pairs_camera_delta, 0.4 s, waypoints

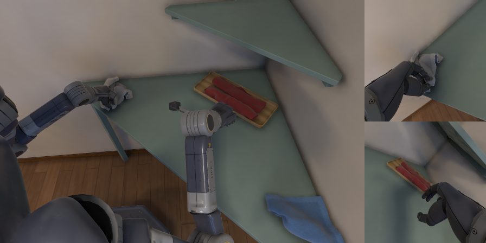R 121 9 770, 15 46 87, 58 -76 31, 40, tips 15 19 124, 24 74 125, 6 74 125, -10 40 66, -22 39 60. L -323 -74 990, 5 55 83, -3 84 -55, 0, tips 15 -41 124, 23 -58 124, 5 -54 126, -10 -43 56, -22 -42 51. Base. Camera 776, -5 -59 -81

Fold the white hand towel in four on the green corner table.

R: position x=+0 y=+0 z=+0 rotation rx=+0.0 ry=+0.0 rz=+0.0 grip=+1 thumb thumb_x=+0 thumb_y=+0 thumb_z=+0 middle middle_x=+0 middle_y=+0 middle_z=+0 ring ring_x=+0 ring_y=+0 ring_z=+0 little little_x=+0 little_y=+0 little_z=+0 | L: position x=+6 y=-19 z=-24 rotation rx=+0.0 ry=+2.4 rz=+3.4 thumb thumb_x=+2 thumb_y=-22 thumb_z=-9 index index_x=-1 index_y=+4 index_z=-1 middle middle_x=+0 middle_y=+13 middle_z=-6 ring ring_x=+0 ring_y=+0 ring_z=+0 little little_x=+0 little_y=+0 little_z=+0 | base forward=+0 left=+0 turn_left=+0.0
